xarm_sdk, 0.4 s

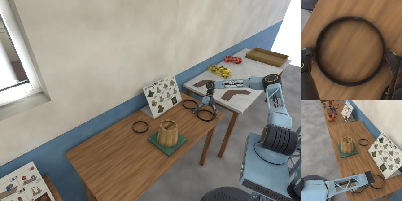R 507 -500 21, -7 33 -94, 97 23 1, 150, tips 0 -90 175, 30 109 169, 0 84 179, -30 110 168. Base. Camera 339 910 1130, 38 -71 -59, -88 -48 2
arm.set_servo_cartesian([507.3, -500.4, 21.3, 179.3, -19.7, 103.3])
arm.set_gripper_position(838)
arm.move_thumb(0.0, -89.8, 175.1)
arm.move_index(30.3, 109.2, 169.2)
arm.move_middle(0.0, 83.7, 179.0)
arm.move_ring(-30.3, 110.1, 168.2)
base.move(0.0, 0.0, 0.0)

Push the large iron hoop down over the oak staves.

arm.set_servo_cartesian([509.0, -496.8, 31.4, 178.6, -19.7, 103.1])
arm.set_gripper_position(748)
arm.move_thumb(0.0, -78.1, 178.7)
arm.move_index(30.3, 105.0, 171.5)
arm.move_middle(0.0, 71.6, 182.2)
arm.move_ring(-30.3, 98.5, 175.3)
